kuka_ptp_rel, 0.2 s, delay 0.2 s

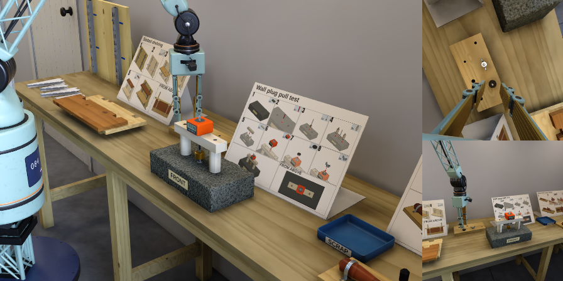R joints -11 31 118 0 31 88, 676 122 88, 0 0 -100, -97 -23 0, 46. Torso joints 46. Base. Camera 877 -1685 766, -6 92 -39, 100 7 1

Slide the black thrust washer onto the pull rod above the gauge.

PTP_REL {A1 0.02, A2 0.82, A3 0.30, A4 0.01, A5 -1.13, A6 -0.02}
